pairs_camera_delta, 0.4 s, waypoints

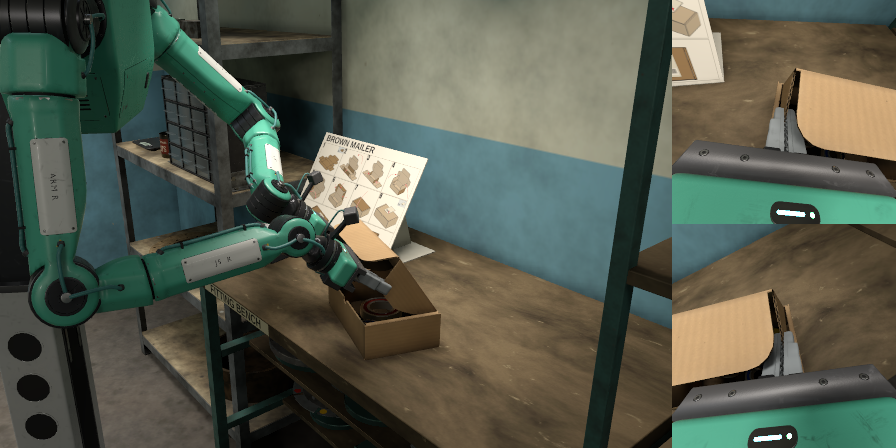R 87 117 1192, 80 46 39, 24 36 -90, 2. L 27 46 1385, 79 45 42, 31 30 -90, 2. Base. Camera 669, -1 -94 -35

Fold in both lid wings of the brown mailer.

R: position x=-13 y=+24 z=+8 rotation rx=+3.5 ry=+3.9 rz=-11.4 grip=-2 | L: position x=-12 y=+26 z=+4 rotation rx=+3.0 ry=+4.5 rz=-11.0 grip=+18 | base forward=+0 left=+0 turn_left=+0.0
